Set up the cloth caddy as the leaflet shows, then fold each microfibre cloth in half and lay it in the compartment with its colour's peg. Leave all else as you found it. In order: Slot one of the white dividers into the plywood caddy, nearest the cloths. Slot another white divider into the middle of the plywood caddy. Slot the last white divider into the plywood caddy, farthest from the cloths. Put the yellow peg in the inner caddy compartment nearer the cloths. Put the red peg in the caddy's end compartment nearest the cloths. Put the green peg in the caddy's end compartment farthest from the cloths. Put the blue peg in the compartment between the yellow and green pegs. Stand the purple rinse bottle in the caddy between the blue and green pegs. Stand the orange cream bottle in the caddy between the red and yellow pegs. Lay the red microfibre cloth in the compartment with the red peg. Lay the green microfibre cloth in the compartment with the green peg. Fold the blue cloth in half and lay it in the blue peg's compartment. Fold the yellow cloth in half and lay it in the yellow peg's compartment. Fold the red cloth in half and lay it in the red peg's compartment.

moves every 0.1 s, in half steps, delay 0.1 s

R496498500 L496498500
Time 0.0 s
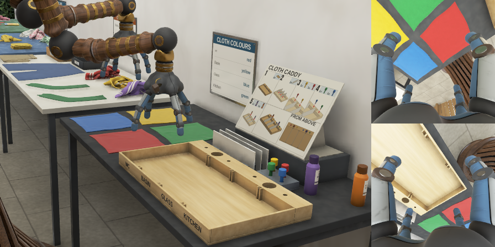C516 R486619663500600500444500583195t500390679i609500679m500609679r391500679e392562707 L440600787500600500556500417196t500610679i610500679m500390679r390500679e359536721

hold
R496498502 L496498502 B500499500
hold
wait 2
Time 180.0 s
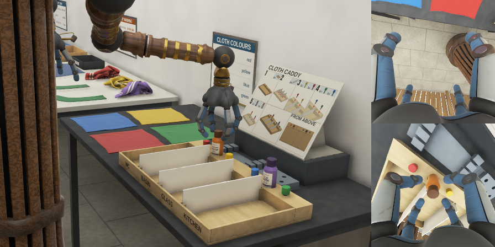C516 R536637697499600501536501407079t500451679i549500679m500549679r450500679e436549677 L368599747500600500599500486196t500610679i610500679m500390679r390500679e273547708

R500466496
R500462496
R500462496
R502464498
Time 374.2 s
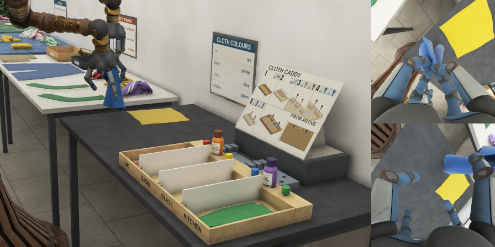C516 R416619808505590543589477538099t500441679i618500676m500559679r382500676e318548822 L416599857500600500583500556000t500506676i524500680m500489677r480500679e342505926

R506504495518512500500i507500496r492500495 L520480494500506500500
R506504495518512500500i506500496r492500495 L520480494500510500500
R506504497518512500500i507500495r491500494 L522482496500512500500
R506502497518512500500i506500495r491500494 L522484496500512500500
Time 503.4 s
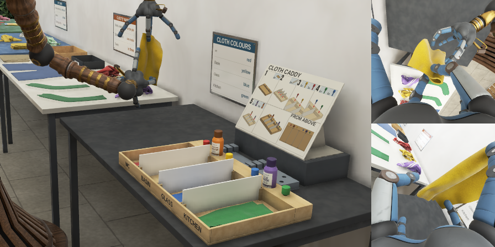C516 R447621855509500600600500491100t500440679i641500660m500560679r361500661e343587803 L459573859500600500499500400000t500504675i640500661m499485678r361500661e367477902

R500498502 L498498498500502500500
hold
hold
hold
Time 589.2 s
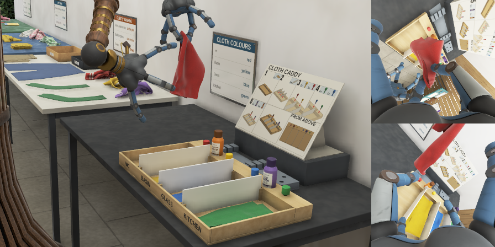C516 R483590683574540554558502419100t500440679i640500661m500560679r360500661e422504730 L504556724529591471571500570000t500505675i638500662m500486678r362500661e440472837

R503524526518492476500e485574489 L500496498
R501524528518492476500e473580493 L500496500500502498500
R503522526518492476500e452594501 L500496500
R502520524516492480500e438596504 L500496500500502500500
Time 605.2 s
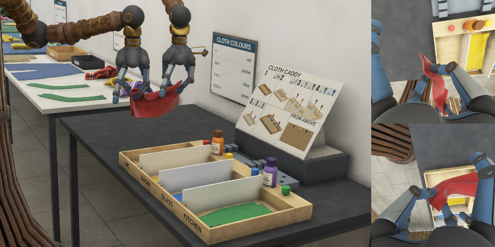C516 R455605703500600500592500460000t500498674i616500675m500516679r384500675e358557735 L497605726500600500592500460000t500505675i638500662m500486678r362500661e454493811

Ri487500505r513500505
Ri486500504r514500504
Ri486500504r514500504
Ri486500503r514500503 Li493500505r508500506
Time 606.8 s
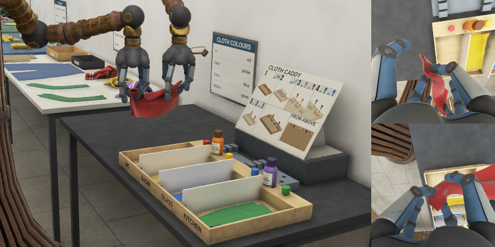C516 R455605703500600500592500460000t500496675i552500683m500515678r448500683e358557735 L497605726500600500592500460000t500505675i585500683m500486678r415500684e454493811

Rt500505497i489500498r511500498 Li482500500r518500500
Rt500506496i490500498r510500498 Li482500499r518500499
Ri491500498r510500498 Lt500492494i482500499r518500499
Ri491500498r509500498 Li484500499r517500498
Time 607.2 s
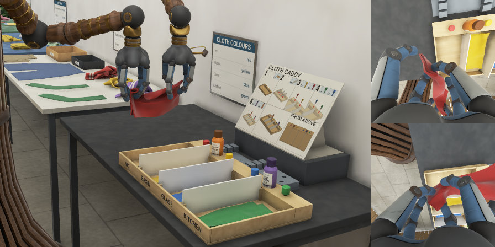C516 R455605703500600500592500460000t500496675i539500681m500515678r461500681e358557735 L497605726500600500592500460000t500506676i563500683m500487677r437500684e454493811

Ri492500498r508500498 Li486500499r515500498
Lt500491494i487500499r514500498
Rt500506496 Li487500498r513500498
Rt500507495 Lt500490494i487500498r512500498
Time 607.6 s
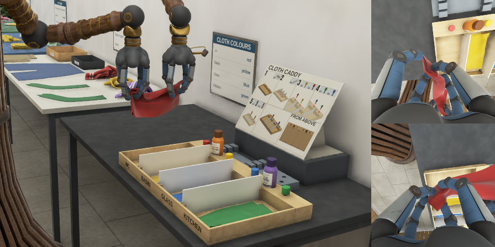C516 R455605703500600500592500460000t500496675i530500679m500515678r469500679e358557735 L497605726500600500592500460000t500507676i546500682m500488677r455500682e454493811

Li487500498r512500498
Rt500506496 Li489500498r510500498
Rm500489494
hold
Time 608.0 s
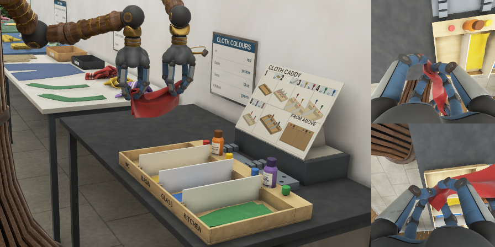C516 R455605703500600500592500460000t500498674i530500679m500516678r470500679e358557735 L497605726500600500592500460000t500505676i532500680m500486678r468500679e454493811

hold
hold
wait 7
R496502500e505490508 L496502500
R494506503e502482516 L494506503
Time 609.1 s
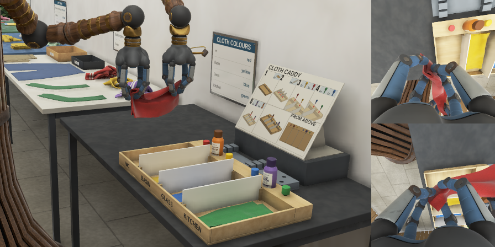C516 R455605703500600500592500460000t500497674i530500679m500516678r470500679e358557735 L497605726500600500592500460000t500504675i530500679m500486678r470500679e454493811

R493514507e498474522 L493514507
R491520509e495466527 L491520511
R489526513e493466527 L491526513
R487530515e489482515 L489530513
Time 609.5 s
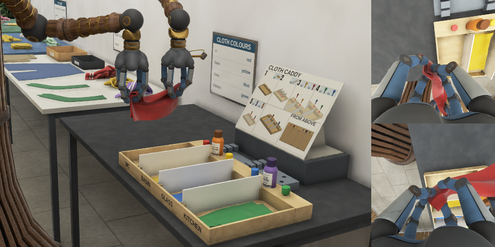C516 R454609705500600500592500460000t500497674i530500679m500516678r470500679e357551739 L496609728500600500592500460000t500504675i530500679m500486678r470500679e453494812

R487530515 L487530513
R487530513 L489530515e496514504
R489532513 L489530515
R489532513500502500500 L489530513
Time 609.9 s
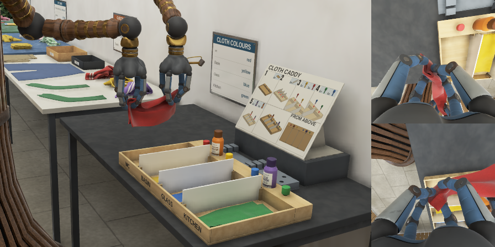C516 R452616709500600500592500460000t500497674i530500679m500516678r470500679e353550741 L494616732500600500592500460000t500504675i530500679m500486678r470500679e452497814

R489530513 L487532513
R487530515 L489530515
R487530515 L490530517
R489532513 L487532515
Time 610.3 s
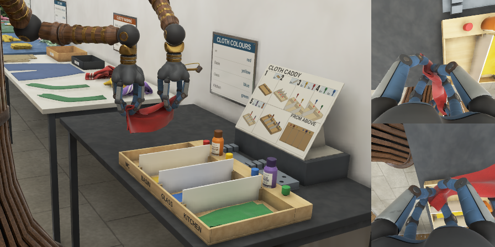C516 R450623712499600500592501460000t500497674i530500679m500516678r470500679e349551740 L492623735500600500592500460000t500504675i530500679m500486678r470500679e451502816

R489534511 L489532511
R491532509 L493532509e496516500
R493534507 L492534505
R494536503 L494536503
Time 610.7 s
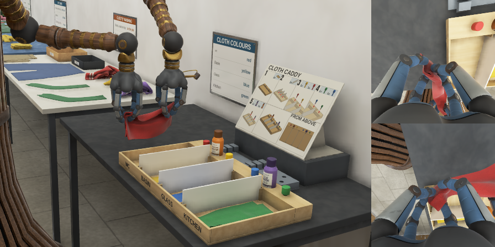C516 R448630715499600500592500460000t500497674i530500679m500516678r470500679e347553738 L490630738500600500592500460000t500504675i530500679m500486678r470500679e449506817

R496536498 L498536500
R500534496 L500534498
R503534492 L501534492
R505532485502502500500 L505530485
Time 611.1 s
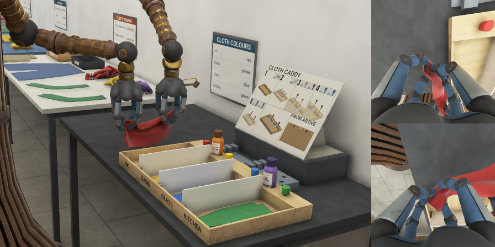C516 R448640716499600500592500460000t500497674i530500679m500516678r470500679e346556736 L490640739500600500592500461000t500504675i530500679m500486678r470500679e449512816

R508526477 L508526479
R511520473502500500500 L513520473502500500500e510516461
R513514469 L515514466e514512454
R515510466502500500500 L515508466502500500500
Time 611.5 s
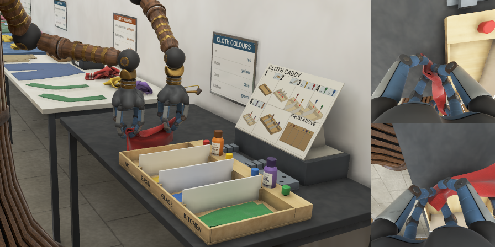C516 R451645711499600501591501459000t500497674i530500679m500516678r470500679e350559734 L493646734499600501592501460000t500504675i530500679m500486678r470500679e450516809

R517506466504500502500 L515506466504500500500
R517506466504500502500 L517504466504500500500
R515508466504500502500 L517506464504500502500
R515508464504500502500e541504490 L515508466504500502500
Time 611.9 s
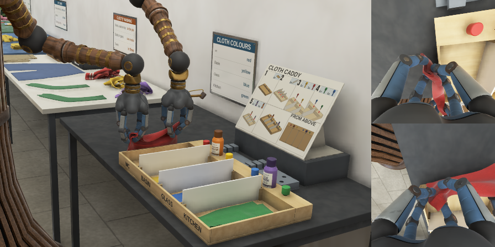C516 R455648704498600503591503459000t500497674i530500679m500516678r470500679e356561731 L497648727499600503592503461000t500504675i530500679m500486678r470500679e452519799

R517508464506500503500 L515508466506500501500
R517510466508500503500 L517508466508500503500
R515510464508500503500 L517510464508500503500
R515512464508500503500 L515510464506500503500
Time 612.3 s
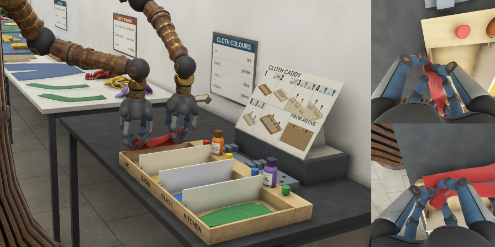C516 R458650697496600508591507459000t500497674i530500679m500516678r470500679e365562728 L500650720496600507592507461000t500504675i530500679m500486678r470500679e454522787

R517512466506500503500 L515510466506500501500
R517512470504500502500 L513512469506500501500e497516428
R514512475504500500500 L511514471
R510514477 L510512477502500500500
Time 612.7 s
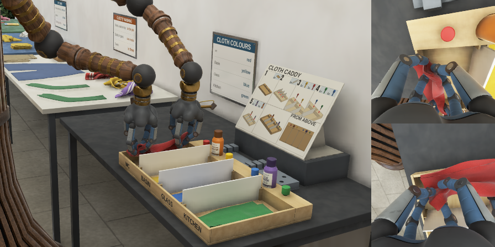C516 R463653690493599513591512460000t500497674i530500679m500516678r470500679e373564724 L504653712493599513591512461000t500504675i530500679m500486678r470500679e453526772

R506508483502500500500 L505506485
R503504492 L501502490
L499500494
hold
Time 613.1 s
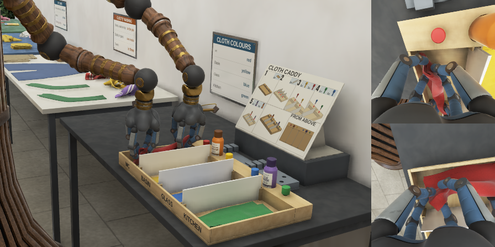C516 R464655687493599514591513460000t500497674i530500679m500516678r470500679e377565721 L506655709493599513592512461000t500504675i530500679m500486678r470500679e452528766

R498498498 L498498500
hold
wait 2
R498498500
hold
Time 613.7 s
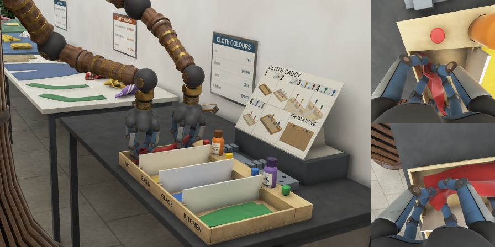C516 R464655687493599514591512460000t500497674i530500679m500516678r470500679e377565721 L506655709493599513591512461000t500504675i530500679m500486678r470500679e452528765

L496496500
hold
L498498500
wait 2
R500500498498502500500 L498498498500500502500
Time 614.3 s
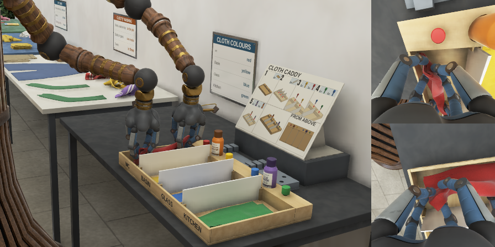C516 R464655687493599514591512460000t500497674i530500679m500516678r470500679e377565721 L506655709493599513591512461000t500504675i530500679m500486678r470500679e452528765

R502502496 L500500496
R501504494496500498500 L499504492498500498500
R501506492496500496500 L501506492
R501504494496502496500 L501504494496500496500
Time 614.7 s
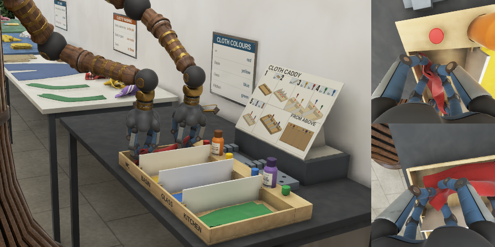C516 R465656686493599512591511459000t500497674i530500679m500516678r470500679e377565721 L506656708493599512591512461000t500504675i530500679m500486678r470500679e452529764

R501504492496502498500 L501504492
R503506492496500498500 L503504494496500496500
R503506492496500498500 L501504492496500496500
R501504494498502498500 L501502494
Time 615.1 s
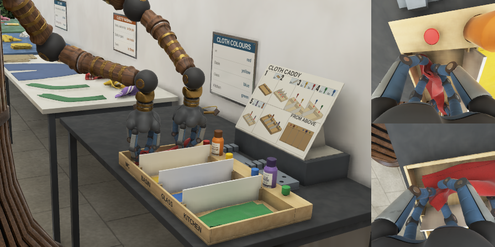C516 R466657685495599510590509458000t500497674i530500679m500516678r470500679e376566720 L507657707494599510592509461000t500504675i530500679m500486678r470500679e451530764

L499500494498500498500
R498500498
hold
hold
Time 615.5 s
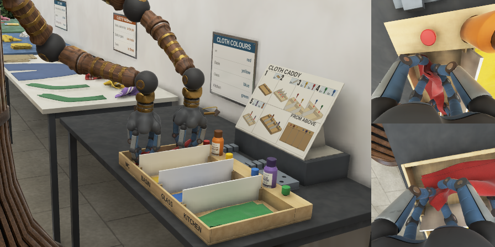C516 R467658684495600508590508457000t500497674i530500679m500516678r470500679e376567720 L508658706496600508592507461000t500504675i530500679m500486678r470500679e451531764

Rt500493505m500502500
Rt500491502m500506500
Rt500491502
Rt500491501m500506500
Rt500490501m500505501
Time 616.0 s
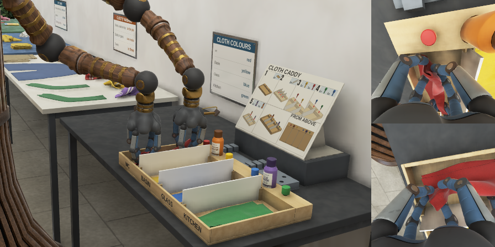C516 R467658684495600508590508457010t500490676i530500679m500519678r470500679e376567720 L508658706496600508592507461000t500504675i530500679m500486678r470500679e451531765

Rt500489502
Rt500491502
hold
hold
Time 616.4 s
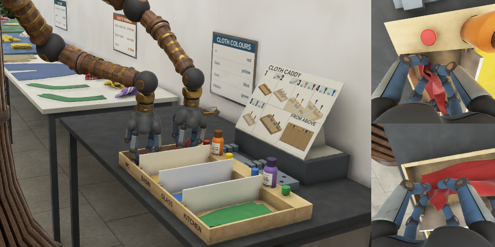C516 R467658684496600508590508457026t500478678i530500679m500524679r470500679e376567720 L508658706496600508592507461000t500504675i530500679m500486678r470500679e451531765

Rt500499500 Lt500507500m500493500
Lt500510501
Lt500512502
Lt500516504m500492501
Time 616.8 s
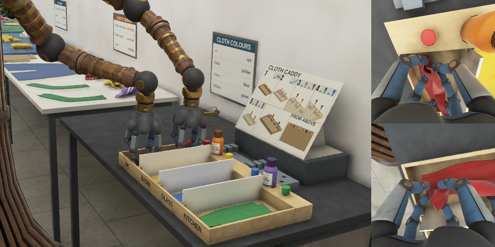C516 R467658684495600508590508457029t500476679i530500679m500524679r470500679e376567720 L508658706496600508592507461010t500511675i530500679m500482678r470500679e451531765

hold
hold
hold
hold
hold
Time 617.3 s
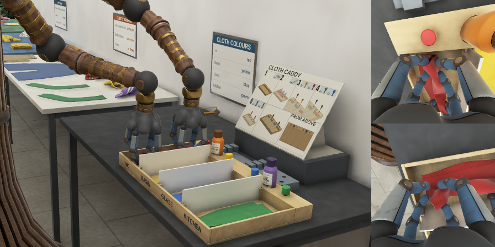C516 R467658684495600508590508457029t500475679i530500679m500524679r470500679e376567720 L508658706496600508592507461030t500525679i530500679m500475678r470500679e451531765

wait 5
R498498498498500498500
L498498498498500500500
R500496496496498496500 L500496496494500499500
R501494494494498497500 L499494494491500495500
R501492494494500497500 L499494492491500493500
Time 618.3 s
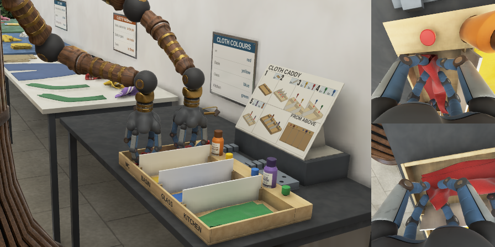C516 R467658683496600507590506457029t500475679i530500679m500524679r470500679e374567720 L508658705496600507592507461030t500525679i530500679m500475678r470500679e451531766

R501492494494502497500 L501494492491500495500
R499492494494500497500 L503494490489500495500
R501492494493500495500 L501492490489500495500e502496516
R501492494493500495500 L501492492491500495500
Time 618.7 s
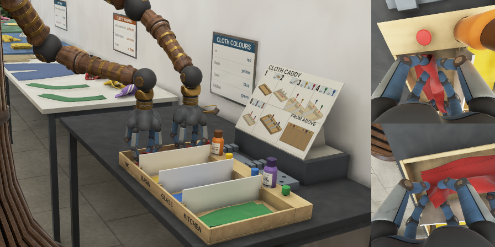C516 R468656682499600501591501458029t500475679i530500679m500524679r470500679e372567720 L509657703500600499592499460030t500525679i530500679m500475678r470500679e451530771

R499492494494500497500 L501490492491500495500
R501492494494500497500 L499492494491500495500
R501490494494500497500 L499492494491500495500
R501490492494500497500 L499492494492500497500
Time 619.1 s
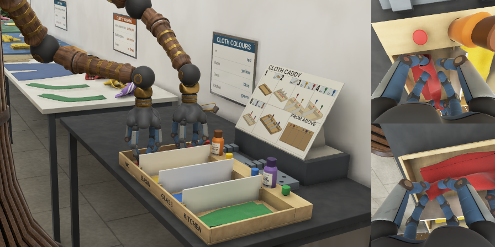C516 R469655680503600496590496458029t500475679i530500679m500524679r470500679e370568720 L510655701504600492592493461030t500525679i530500679m500475678r470500679e452529776

R501490492494500497500 L501490492492498497500
R499490494494500497500 L499490492494500497500
R500490496494500497500 L499488492494500497500
R499490494 L500488496494500497500
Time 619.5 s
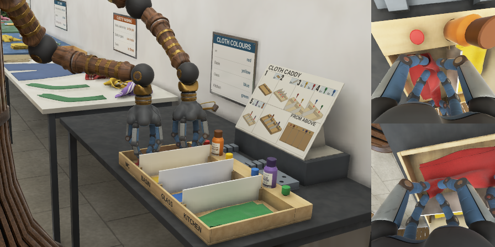C516 R469653679505599491590492458029t500475679i530500679m500524679r470500679e368568720 L511654700507599486592488461030t500525679i530500679m500475678r470500679e452529780

R499488494496500498500 L500488496496500496500
R500488496496500498500 L497488494496500496500
R500488498498500498500 L498488496
R500488496498500498500 L500488496498500498500
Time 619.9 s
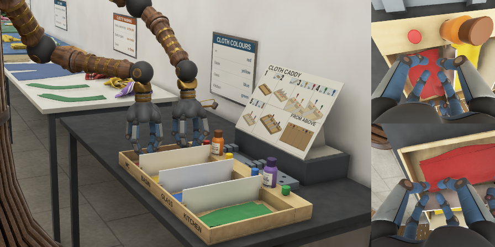C516 R470650678506599488590489458029t500475679i530500679m500524679r470500679e367568721 L511651699510598482591484462030t500525679i530500679m500475678r470500679e452528783

R500488496 L500488496
R498490496498500500500 L498488496498500500500
R498490496 L498486496
R498488496 L500486496
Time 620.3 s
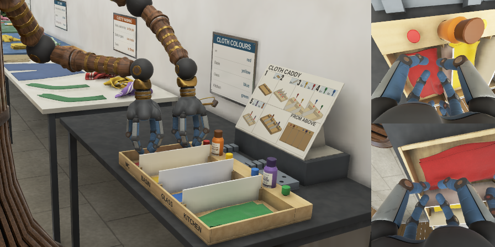C516 R470648678507599486590488458029t500475679i530500679m500524679r470500679e366568721 L511650698510598481591483462030t500525679i530500679m500475678r470500679e452527785

R500488496500500498500e509492505 L500486496500500498500
R500488496 L498488496
R498488498 L498488498
R498488498 L498488498
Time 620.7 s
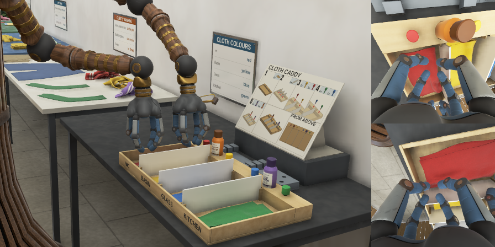C516 R470646677508599486590487459029t500475679i530500679m500524679r470500679e366567722 L512647698511597480591482463030t500525679i530500679m500475678r470500679e452525786

R498488498 L498486496e504492496
R498488498 L496486496e504492496
R500490496 L498488496e502496496
R500492496 L500490498e502498496
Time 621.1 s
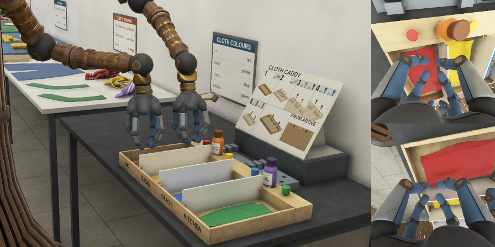C516 R470643677508599486590487459029t500475679i530500679m500524679r470500679e366567723 L511644697511597480591482462030t500525679i530500679m500475678r470500679e453523786

R498494498
R498496498 L498496498
hold
hold
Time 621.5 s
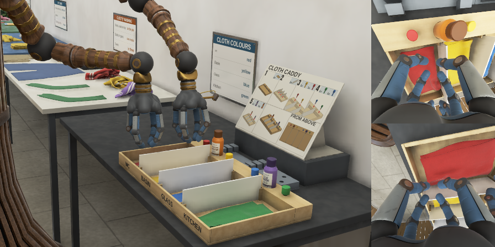C516 R470642677508599486590487459029t500475679i530500679m500524679r470500679e367566723 L512643697511597480591482463030t500525679i530500679m500475678r470500679e453523787

R496492498500500502500 L496490500
R496484500502500502500 L494482505502500502500
R496470500504500502500 L491468507504500502500
R494458503504500502500 L485456512504500504500
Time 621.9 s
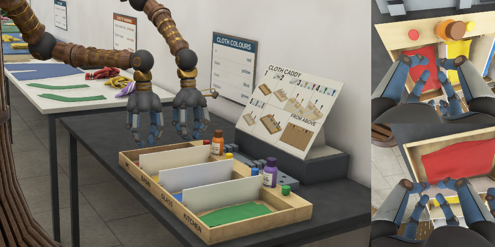C516 R470640677507599487590488458029t500475679i530500679m500524679r470500679e367566723 L511640698510598481591483462030t500525679i530500679m500475678r470500679e454521788

R490450503504500504500 L482446518506500503500
R488448505504500504500 L476444526506500503500e510458521
R488452505504500502500 L471450535506498503500
R488460505504498502500 L466458542506496503500
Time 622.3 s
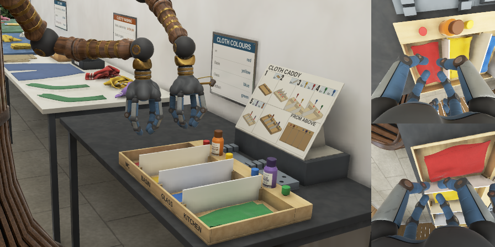C516 R469630678505599490590491458029t500475679i530500679m500524679r470500679e369563726 L508630702509598485591486462030t500525679i530500679m500475678r470500679e455513793

R486468505 L462466546504494504500
R486470505502498502500 L462470548502494504500
R486472505502498502500 L461472550504496504500
R486474503502498502500 L461472550504496504500e490472543
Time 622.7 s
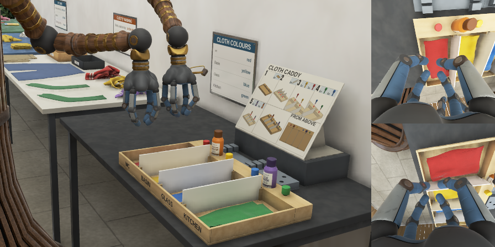C516 R466622680504600492591493459029t500475679i530500679m500524679r470500679e368561729 L499622714507599488593489466030t500525679i530500679m500475678r470500679e454506805

R486474505502496502500 L460472548502494504500e488474543
R486472505 L462472548504494504500e486476544
R486472505502498502500 L460474548504494504500e484476544
R486472505502498502500 L462472548504494504500
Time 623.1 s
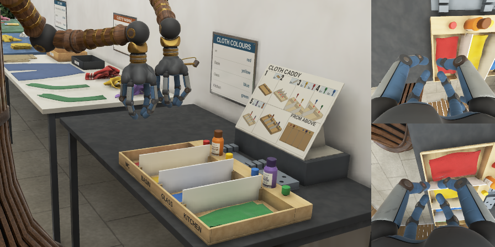C516 R464617682503600493592494461029t500475679i530500679m500524679r470500679e367559730 L492616725506599491595491469030t500525679i530500679m500475678r470500679e451499816

R484474506502498502500 L462472548502496504500
R486474503502498502500e505484514 L460472548502496504500
R486472503502496502500e510468525 L460472548504494504500
R486472505e511458533 L462472548504494504500
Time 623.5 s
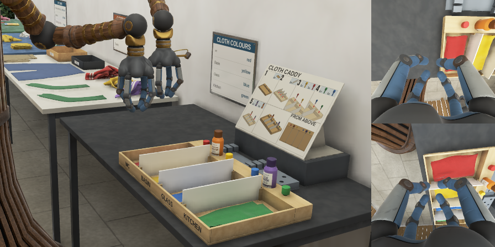C516 R461610683502600495593496463029t500475679i530500679m500524679r470500679e367557733 L482610737505600493596494473030t500525679i530500679m500475678r470500679e446493828

R486472505502498502500e509464527 L462472548504496504500
R486472505502498502500e510464525 L460472548502494504500
R486472505502498502500e511456529 L460472548502494502500
R484474506502498502500e508464523 L460472548504496502500
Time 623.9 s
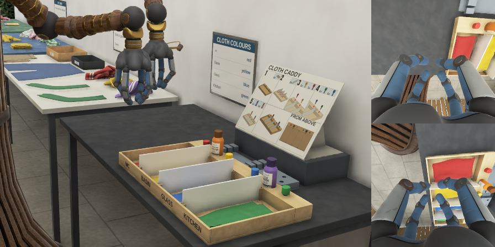C516 R458604685501600497594498465029t500475679i530500679m500524679r470500679e368548739 L474604749503600495597496478030t500525679i530500679m500475678r470500679e440487837

R486474505e504476516 L462472548504494504500
R486472503500498502500e506468520 L462474548502494504500
R486472505502496502500e509454525 L462472548502496504500
R486474505e506462520 L462472548504496504500
